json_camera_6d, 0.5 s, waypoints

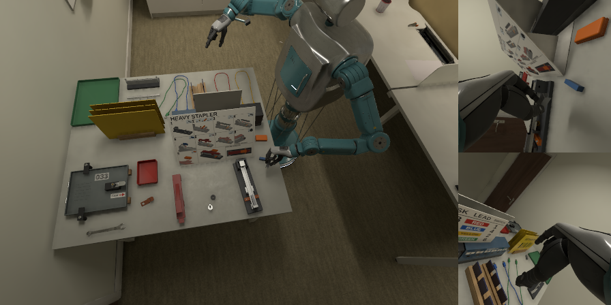R -76 -540 1089, -35 64 69, -63 38 -67, 56, tips 15 -2 125, 15 96 125, 6 43 74. L 205 53 1110, -37 70 61, 90 44 5, 1, tips 16 -35 124, 17 -58 125, 7 -44 63. Base. Camera 1966, 5 -42 -91
{"right": {"position": [-0.076, -0.540, 1.089], "rotation": [0.690, 0.671, -0.272, -0.634, 0.378, -0.674], "gripper": 0.056, "thumb": [0.015, -0.002, 0.125], "index": [0.015, 0.096, 0.125], "middle": [0.006, 0.043, 0.074]}, "left": {"position": [0.205, 0.053, 1.110], "rotation": [0.236, -0.566, 0.790, 0.897, 0.439, 0.046], "gripper": 0.001, "thumb": [0.016, -0.035, 0.124], "index": [0.017, -0.058, 0.125], "middle": [0.007, -0.044, 0.063]}, "base": [0.000, 0.000, 0.000]}

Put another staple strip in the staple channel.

{"right": {"position": [-0.076, -0.540, 1.089], "rotation": [0.690, 0.671, -0.272, -0.634, 0.378, -0.674], "gripper": 0.056, "thumb": [0.015, -0.001, 0.125], "index": [0.015, 0.095, 0.125], "middle": [0.006, 0.043, 0.074]}, "left": {"position": [0.130, 0.144, 1.056], "rotation": [-0.307, -0.612, 0.729, 0.923, -0.007, 0.384], "gripper": 0.000, "thumb": [0.017, -0.045, 0.121], "index": [0.018, -0.049, 0.122], "middle": [0.007, -0.044, 0.063]}, "base": [0.000, 0.000, 0.000]}
